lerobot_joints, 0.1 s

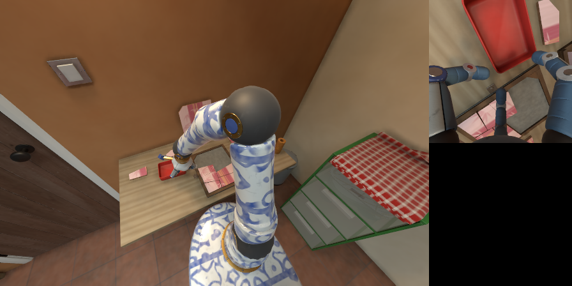R joints 5 15 29 132 -32 16 103, 449 156 875, 34 12 -93, 60 -79 11, 60, tips 0 -26 130, 52 30 146, -24 15 133. Torso joints 475. Base. Camera 15 126 1499, 64 -22 -74, -32 -95 0
{"j1.pos": 4.5, "j2.pos": 15.3, "j3.pos": 29.5, "j4.pos": 131.5, "j5.pos": -31.6, "j6.pos": 16.2, "j7.pos": 103.2, "grip.pos": 42, "thumb_x.pos": 0.0, "thumb_y.pos": -25.8, "thumb_z.pos": 130.1, "index_x.pos": 52.1, "index_y.pos": 30.5, "index_z.pos": 146.4, "middle_x.pos": -24.0, "middle_y.pos": 15.2, "middle_z.pos": 132.6, "t1.pos": 475.2, "forward.pos": 0.0, "left.pos": 0.0, "turn_left.pos": 0.0}

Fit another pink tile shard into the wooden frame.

{"j1.pos": -11.3, "j2.pos": 18.5, "j3.pos": 19.3, "j4.pos": 127.7, "j5.pos": -38.0, "j6.pos": 10.3, "j7.pos": 117.6, "grip.pos": 42, "thumb_x.pos": 0.0, "thumb_y.pos": -25.8, "thumb_z.pos": 130.2, "index_x.pos": 51.8, "index_y.pos": 30.3, "index_z.pos": 146.4, "middle_x.pos": -23.7, "middle_y.pos": 15.1, "middle_z.pos": 132.4, "t1.pos": 475.2, "forward.pos": 0.0, "left.pos": 0.0, "turn_left.pos": 0.0}
